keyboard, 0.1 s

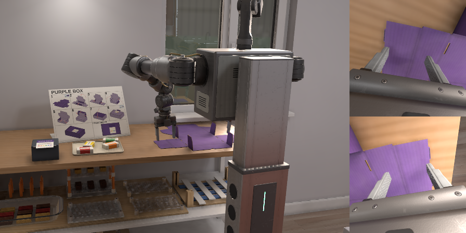R 366 608 2137, -10 99 4, 94 9 33, 80. L -33 610 1996, 6 99 10, 94 -9 33, 80. Base. Camera 647, 1 24 97, 100 -3 0

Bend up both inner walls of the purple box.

R> d1 L> a1 f1 s1
